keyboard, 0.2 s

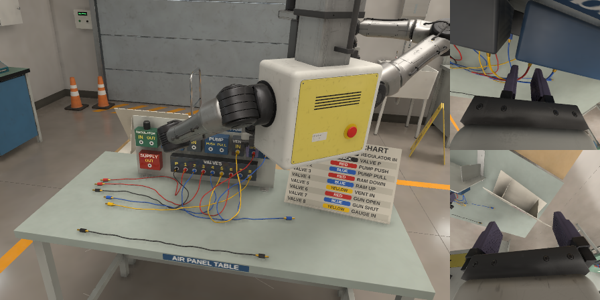R 500 302 1432, 0 100 0, 91 0 42, 94. L 128 613 1281, 1 99 10, 100 0 -9, 26. Base. Camera 828, 1 43 90, 100 -3 0

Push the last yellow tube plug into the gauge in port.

L> a25 r29 s18 q7
